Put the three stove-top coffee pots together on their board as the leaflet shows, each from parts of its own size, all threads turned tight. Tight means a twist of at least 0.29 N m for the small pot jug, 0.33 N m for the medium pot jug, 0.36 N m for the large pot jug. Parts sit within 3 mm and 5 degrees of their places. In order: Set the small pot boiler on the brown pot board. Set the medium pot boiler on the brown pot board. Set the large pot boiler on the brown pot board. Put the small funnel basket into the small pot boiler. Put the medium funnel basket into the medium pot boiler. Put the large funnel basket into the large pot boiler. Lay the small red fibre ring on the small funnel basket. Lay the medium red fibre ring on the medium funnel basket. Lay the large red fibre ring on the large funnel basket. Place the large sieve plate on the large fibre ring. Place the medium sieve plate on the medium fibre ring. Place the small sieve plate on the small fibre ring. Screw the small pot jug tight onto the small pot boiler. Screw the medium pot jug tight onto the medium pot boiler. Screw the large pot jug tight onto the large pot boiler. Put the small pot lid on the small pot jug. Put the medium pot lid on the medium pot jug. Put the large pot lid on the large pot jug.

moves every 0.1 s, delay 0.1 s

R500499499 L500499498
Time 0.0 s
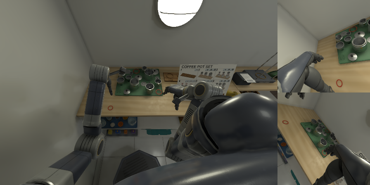C554 R545624328500600500458500591096t515488623i521606624m504606625r487607622l472604602e543635265 L451621351500600500541500409096t515512623i521394624m504394625r487393622l472396602e448618267

R497499504500502500500 L498503493
R494498512500504500500 L495509485
R491497522500507500500 L490518474
R487496532500510500500 L486525464500499500500
R484495537501512500500 L485528458
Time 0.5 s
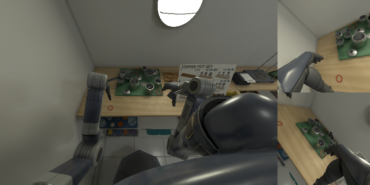C554 R542623335500600499466501594096t515488623i521606624m504606625r487607622l472604602e545634268 L448627343500600500542500409096t515512623i521394624m504394625r487393622l472396602e447622260

R484494538501513500500 L485528458500499500500
R485495536501512500500 L485529458
R487496533501511500500 L486529458500499500500
R489496527501509500500 L486529458
R492496520501507500500 L486529458499499500500
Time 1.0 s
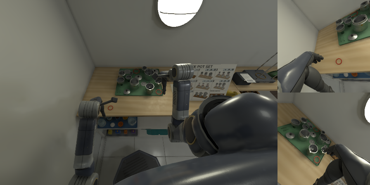C554 R534621356500600499488501599096t515488623i521606624m504606625r487607622l472604602e548631284 L440643320500600501543501410096t515512623i521394624m504394625r487393622l472396602e445633233

R495498511 L486529458
R498499503 L485529458500499500500
L485529457
L486529458500499500500
R500499499500501500500 L486529458
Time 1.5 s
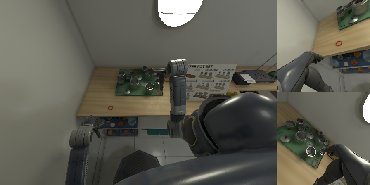C554 R532621360500600500492500600096t515488623i521606624m504606625r487607622l472604602e547630289 L432659297500600500545500411096t515512623i521394624m504394625r487393622l472396602e447633202

R500500499 L486529458500499500500
L486529459
L485529458500499500500
L486529458
L486529458500499500500
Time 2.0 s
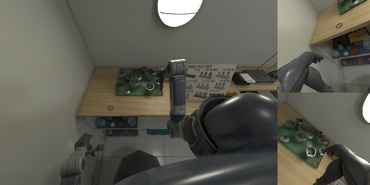C554 R532621360500600500493500600096t515488623i521606624m504606625r487607622l472604602e547630289 L425675274500600500546500411096t515512623i521394624m504394625r487393622l472396602e453621176

L486529458e497477474
L486529458500499500500e493478477
L486529459e492480481
L486529458500499500500e491482484
L486529458e488484486
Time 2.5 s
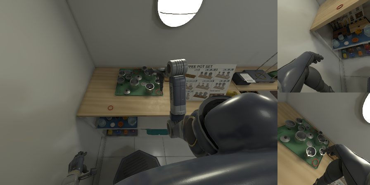C554 R532621360500600500493500600096t515488623i521606624m504606625r487607622l472604602e547630289 L417692252500600500547500412096t515512623i521394624m504394625r487393622l472396602e451608162

L486529458500499501500e485486489
L486529459500499501500
L486529459500499500500
L487527460500499500500
L488524464500499500500
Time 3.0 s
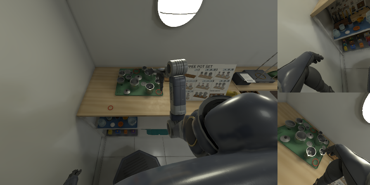C554 R532621360500600500493500600096t515488623i521606624m504606625r487607622l472604602e547630289 L409708229500600500549500413096t515512623i521394624m504394625r487393622l472396602e442601157

L490520471
L493515478
L496509487500499500500
hold
L500500499
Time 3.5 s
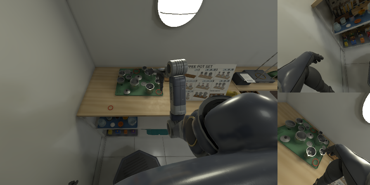C554 R532621360500600500493500600096t515488623i521606624m504606625r487607622l472604602e548630289 L405716217500600501550500413096t515512623i521394624m504394625r487393622l472396602e436600157

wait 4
R501499499
hold
hold
hold
Re508499500
Re517497500
Re521496501
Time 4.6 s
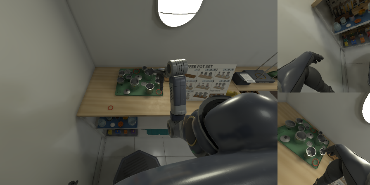C554 R532621360500600500493500600096t515488623i521606624m504606625r487607622l472604602e549630289 L405716217500600500550500413096t515512623i521394624m504394625r487393622l472396602e437600157

Re523495502
Re525494502
Re526492502
Re527491502
Re529489503
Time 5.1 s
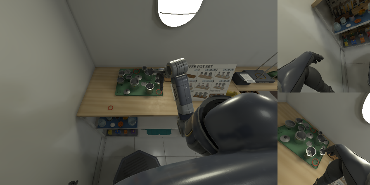C554 R532621360500600500493500600096t515488623i521606624m504606625r487607622l472604602e562627290 L405716217500600500550500413096t515512623i521394624m504394625r487393622l472396602e436601157

Re530486503
Re531483503
Re532480504
Re533477504
Re533473505
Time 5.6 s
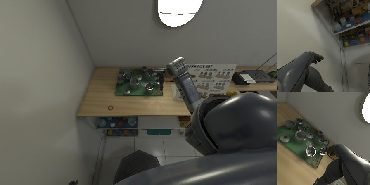C554 R532621360500600500493500600096t515488623i521606624m504606625r487607622l472604602e578618292 L405716217500600500550500413096t515512623i521394624m504394625r487393622l472396602e436601157

Re532470505
Re530467505
Re528463505
Re526460506
Re523457507
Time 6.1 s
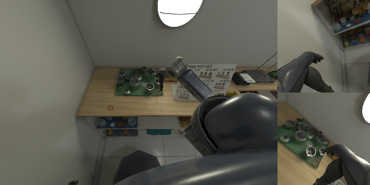C554 R532621360500600500493500600096t515488623i521606624m504606625r487607622l472604602e595601295 L404716217500600500550500414096t515512623i521394624m504394625r487393622l472396602e436601157

Re520455506
Re516453506
Re513452506
Re509451506
Re503450507
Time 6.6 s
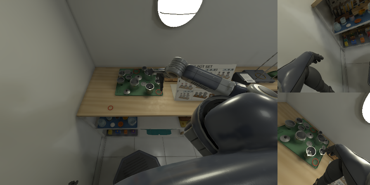C554 R532621360500600500493500600096t515488623i521606624m504606625r487607622l472604602e605575299 L404716217500600500550500413096t515512623i521394624m504394625r487393622l472396602e436601157

Re499450506
Re495450506
hold
Re498490501
R500499499
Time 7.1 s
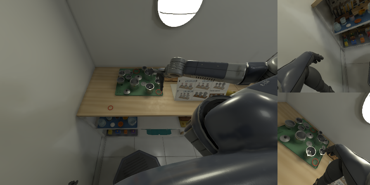C554 R533621360500600500493500600096t515488623i521606624m504606625r487607622l472604602e605551302 L405716217500600500550500413096t515512623i521394624m504394625r487393622l472396602e436600157

hold
hold
B500499501
B500494508
B499485520
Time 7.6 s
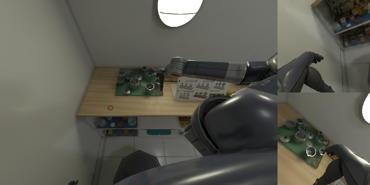C554 R532620360500600500493500600096t515488623i521606624m504606625r487607622l472604602e605550302 L405716217500600500550500413096t515512623i521394624m504394625r487393622l472396602e436600157

B498475534
B498466546
B499459556
L502499500 B499453564
B499448569
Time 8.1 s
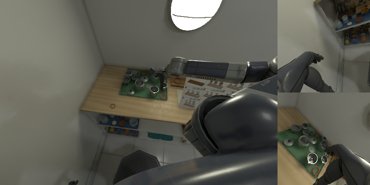C553 R533620361500600500493500600096t515488623i521606624m504606625r487607622l472604602e604550299 L405716218500600500550500413096t515512623i521394624m504394625r487393622l472396602e432600158

B499446573
B499447573
B499448571
B499452565
B499457558
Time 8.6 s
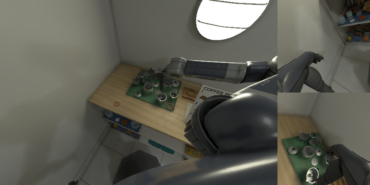C554 R532621360500600500493500600096t515488623i521606624m504606625r487607622l472604602e604550299 L404716217500600500550500413096t515512623i521394624m504394625r487393622l472396602e431600158

B499464549
B499472538
B499482525
B499492511
hold
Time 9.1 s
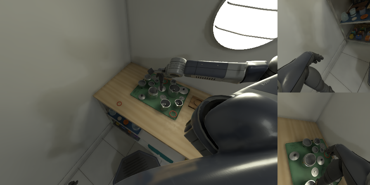C554 R532621360500600500493500600096t515488623i521606624m504606625r487607622l472604602e603550301 L404716217500600500550500414096t515512623i521394624m504394625r487393622l472396602e434600157

hold
hold
hold
hold
hold
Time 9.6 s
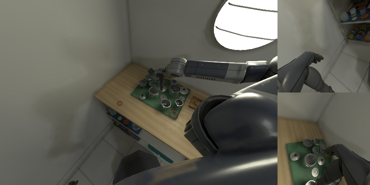C554 R532620360500600500493500600096t515488623i521606624m504606625r487607622l472604602e605550302 L405716217500600500550500413096t515512623i521394624m504394625r487393622l472396602e436600157

hold
hold
hold
R500503499e500504500 L500504499e500504500
R501511499e500511500 L500511500e500511500
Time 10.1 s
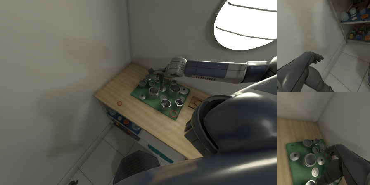C554 R532621360500600500493500600096t515488623i521606624m504606625r487607622l472604602e605550302 L405716217500600500550500413096t515512623i521394624m504394625r487393622l472396602e436600157

R500518499e500518500 L500517500e500518500
R500518500e500519500 L500518500e500519499
R500513500e500515500 L500514500e500515499
R500506499 L500507499
hold
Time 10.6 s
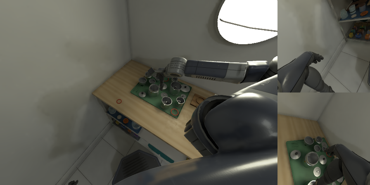C554 R532620360500600500493500600096t515488623i521606624m504606625r487607622l472604602e605550302 L405716217500600500550500413096t515512623i521394624m504394625r487393622l472396602e436600157

hold
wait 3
Ri501500500r500492501l500499501
Ri502500500m501500500r500462496l502480507
Rm502500500r502437471l505448498
Ri502500500m502500500r502446450l507437471
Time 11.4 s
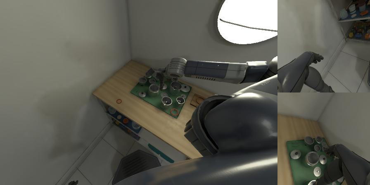C554 R532621360500600500493500600096t515488623i522605624m504606625r487594623l472600605e605551302 L404716217500600500550500413096t515512623i521394624m504394625r487393622l472396602e436600157

Rr502472451l505458452
Rr501495472
Rl500500482
Rr500501497
R504501503t500508501i500489501m500492500r500500498l501500498
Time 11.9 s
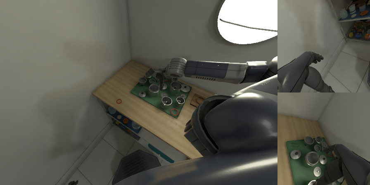C554 R532621360500600500493500600096t515488623i524605624m506606625r490540568l478539562e605551302 L404716217500600500550500413096t515512623i521394624m504394625r487393622l472396602e436600157

R510504511t500512501i500486501m500488500r500500499
R518509520t500508501i500494500m500488500
R525513528500501500500t500505500i500496500m500495500e502504497
R529515533500502500500i500499500m501500500e501506500
R530515534500503500500t500510501i500494501m500498500r500500499l500500499e500509502
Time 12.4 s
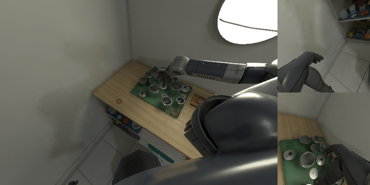C554 R540624369500600499493501600081t515498624i524594625m506594625r490540566l479539560e606552301 L404716217500600500550500413096t515512623i521394624m504394625r487393622l472396602e436600157

R530516533501504500500t500503500i500499500r501500500e499510503 L500500500
R530517533501505500500t500509501i500496500m500495500r500500499e497511506
R530515534501506500500t500498500i500502500m500499500r500500501e495513509
R529516533501508500500e493513512
R529518533500510500500i500502500e491514513
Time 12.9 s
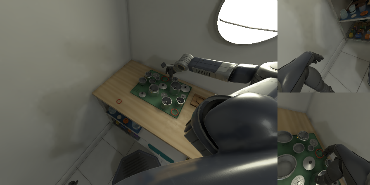C554 R556634388500600500501500600069t515506625i524590626m506591625r490540566l479539559e604558304 L404716217500600500550500414096t515512623i521394624m504394625r487393622l472396602e436601157

R529517533500512500500t500498499e488515516
R527517531501513499500e486515517
R525517528501513499500e484515518
R520515522501511500500
R513513515501508500500
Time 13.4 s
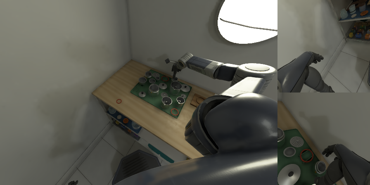C554 R572644406500600499523501597074t515502624i524592626m506592625r490540566l479539559e597566312 L404716217500600500550500414096t515512623i521394624m504394625r487393622l472396602e436600157

R507509508501505499500
R503503503
hold
R500499498500501500500
hold
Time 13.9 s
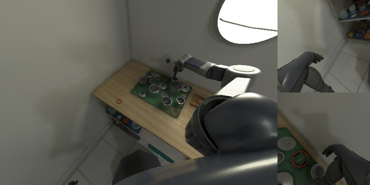C554 R576648411500600500531500595075t515502624i524592626m506592625r490540566l479539559e594570316 L405716217500600500550500413096t515512623i521394624m504394625r487393622l472396602e436600157

R499499499
R501502498500502500500
R506509495501505500500
R509517492501508500500
R509522492500508500500
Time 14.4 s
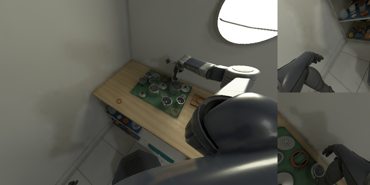C554 R577650410500600500535500594075t515502624i524592626m506592625r490540566l479539559e594571315 L405716217500600500550500413096t515512623i521394624m504394625r487393622l472396602e436600157

R507522494500506500500e496510501
R502520497500503500500e494508503
R500517498
R499512499
R500507499
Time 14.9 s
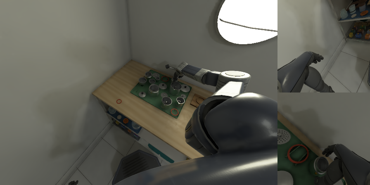C554 R580662407500600500544500590075t515502624i524592626m506592625r490540566l479539559e591577316 L404716217500600500550500413096t515512623i521394624m504394625r487393622l472396602e436601157

hold
hold
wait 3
R500498499
hold
hold
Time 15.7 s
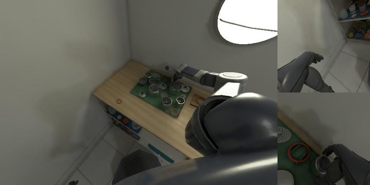C554 R580664408500600500543500590075t515502624i524592626m506592625r490540566l479539559e591578316 L404716217500600500550500413096t515512623i521394624m504394625r487393622l472396602e436601157

hold
Rt500510500i500493500m500492500
Rt500513500i500489500m500488500
Rt500513500i500490500m500488500
Rt500512500i500489500m500488500
Rt500501500i500500499m500499500r500500499
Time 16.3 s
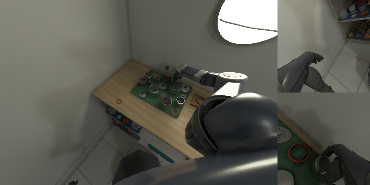C554 R580664408500600500543500590053t515513624i524582626m506581625r490540566l479539559e591578316 L404716217500600500550500413096t515512623i521394624m504394625r487393622l472396602e436601157

Rt501511499i499496499m500496498r500500498l500500499
Rt502522496i499491499m500491497r500500497l501500497
Rt502528494i499487499m500487497r500500497
Rr500500497l501501497
Rt502528493i498484497m500484496r500500497l501500498
Rr500500497l500500498
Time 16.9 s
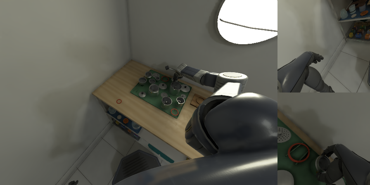C554 R580664408500600500543500590049t515516624i524580625m506580625r490540562l479540555e591578316 L404716217500600500550500413096t515512623i521394624m504394625r487393622l472396602e436601157

Rr500500497l500500498
Rt502529493i499485498r500500497l500500498
R500497499
R500495499r500501498l500501498
R500491499
R500488498
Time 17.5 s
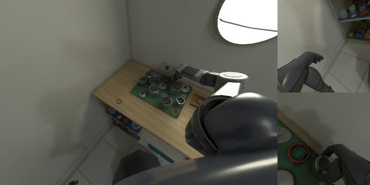C554 R580663408500600500543500590049t515515624i525580625m506579625r490540558l479540553e591578316 L404716217500600500550500413096t515512623i521394624m504394625r487393622l472396602e436601157

R500485498r499501499l500501499
R500482498
R501479497500498500500e507486497
R503476496500497500500r500501499l500501500e509484495
R505474494500496500500e512484490
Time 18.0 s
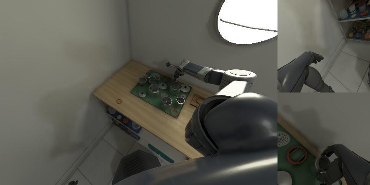C554 R580655407500600500542500591049t515515624i525580625m506579625r490541557l478541551e594573314 L404716217500600500550500413096t515512623i521394624m504394625r487393622l472396602e436601157

R506472491500493500500e514484488
R509473488500490500500e516485484
R512476486500489500500e517486479
R514481484500487500500e517489476
R515486482500486501500e516493476
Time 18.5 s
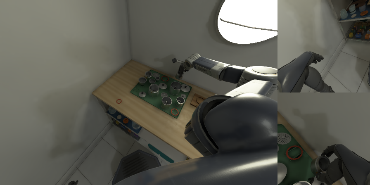C554 R584641402501600500529500596049t515515624i525580625m507579625r490542556l478542551e602564306 L404716217500600500550500414096t515512623i521394624m504394625r487393622l472396602e436600157

R516490481500485501500
R517492480500483500500
R518495479500483500500
R518498479500482500500
R518500479500482500500
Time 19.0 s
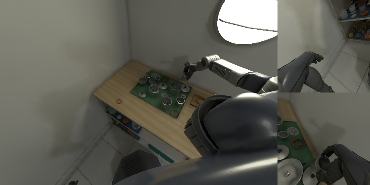C554 R594637392500600500500500600049t515515624i525580625m507579625r490542556l478542551e610565292 L404716217500600500550500413096t515512623i521394624m504394625r487393622l472396602e436601157

R519503478500482500500
R519504478500481500500
R519505478500481500500e501516487
R519507479500482500500e500513490
R518508479500482500500e499512494
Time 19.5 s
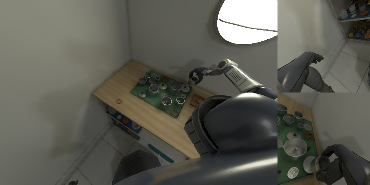C554 R604638381499600500466500594049t515515624i525580625m507579625r490542556l478542551e612575281 L404716217500600500550500413096t515512623i521394624m504394625r487393622l472396602e436601157

R518509478500482500500
R519509479500482499500
R518511479500482499500
R518512479500482500500
R517512480499482500500
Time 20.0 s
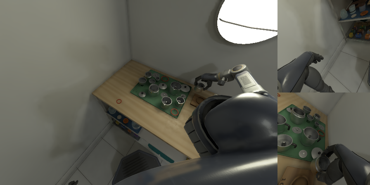C554 R615644369500600500436499577049t515515624i525580625m507579625r490542556l478542551e611581279 L404716217500600500550500413096t515512623i521394624m504394625r487393622l472396602e436600157

R516511482499484499500
R513509485500487499500
R510507488500490500500
R505504492500494500500
R502501496
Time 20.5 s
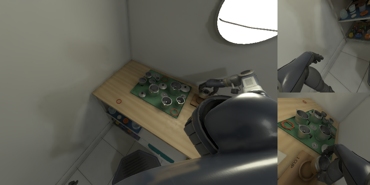C554 R623650361499600500418499557049t515515624i525580625m507579625r490542556l478542551e609583285 L404716217500600500550500413096t515512623i521394624m504394625r487393622l472396602e436600157

hold
hold
hold
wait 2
R498499500
hold
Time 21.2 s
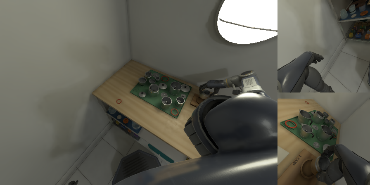C554 R623650360500600500417500555049t515515624i525580625m507579625r490542556l478542551e609583285 L404716217500600500550500413096t515512623i521394624m504394625r487393622l472396602e436600157

hold
hold
R500499499500499500500e501493502
Re502489502
Rt503529493i497485498r500501499e503487502
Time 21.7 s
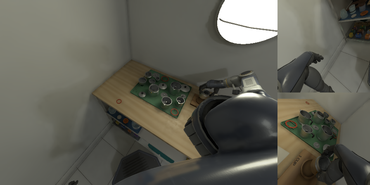C554 R623651360500600500416500555049t515515624i525580625m507579625r490542556l478542551e609582286 L404716217500600500550500413096t515512623i521394624m504394625r487393622l472396602e436600157

Re503486502
Re502486502
Re501487503
hold
hold
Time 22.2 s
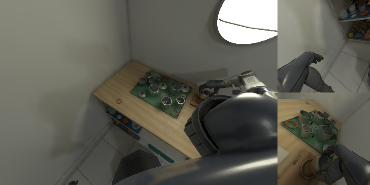C554 R623651360500600500416500555049t516515624i524580625m506579625r490543556l478542551e610575288 L404716217500600500550500414096t515512623i521394624m504394625r487393622l472396602e436601157

hold
R499499499
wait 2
R498507495e501500497
R498515491
R498517490
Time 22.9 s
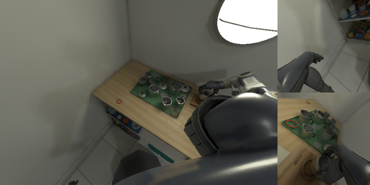C554 R623652359500600500416500555049t516515624i524580625m506579625r490543556l478542551e610574287 L404716217500600500550500413096t515512623i521394624m504394625r487393622l472396602e436600157

R498515492
R499512496
R499510498
R499507499t501529493m500486497
R499505500500500499500
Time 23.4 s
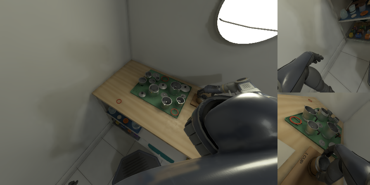C554 R622660356500600500416500555049t516515624i524580625m506579625r490543556l478542551e610579286 L404716217500600500550500413096t515512623i521394624m504394625r487393622l472396602e436600157

hold
R499500499
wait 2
Rt500515498i499492500m500493499
Rt501500500i500499500m500499500
Rt500498500i500501500m500501500
Rt500498500i500503500m500503500
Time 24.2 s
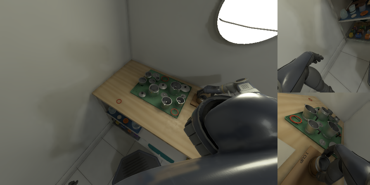C554 R623661356500600500416500555050t515514624i524580626m506579626r490543556l478542551e610580286 L404716217500600500550500413096t515512623i521394624m504394625r487393622l472396602e436600157

Rt500497500i500504500m500504500
Rt500492500i500508500m500508500r500499502l500499501
Rt500490500i500508500m500508500r500497503l501498505
Rt500493500i500505500r500498506l500499503
Rr500499504l501499506
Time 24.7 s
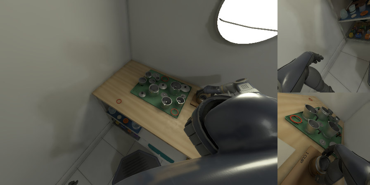C554 R622662356500600500416500555063t515508624i524587626m506586626r490542557l478541552e609580286 L404716217500600500550500413096t515512623i521394624m504394625r487393622l472396602e436600157

Rr500500503l500499504
Rr500500502
Rt500501500r500500502
Rr500500502l501500501
Rr500500502l501500501
Rr500500502
R500497499t500491500i500508500m500509500r500500502
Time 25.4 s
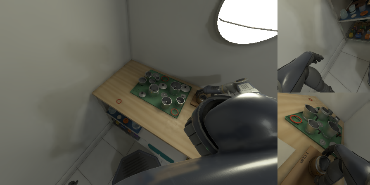C554 R622661356500600500416500555071t515504624i524590626m506590626r490540564l479539559e609580286 L404716217500600500550500413096t515512623i521394624m504394625r487393622l472396602e436600157

R500493499i500509500
R499487500
R498482501e504487495
R496479506500502500500e504485498
R492479514500505500500e503487501
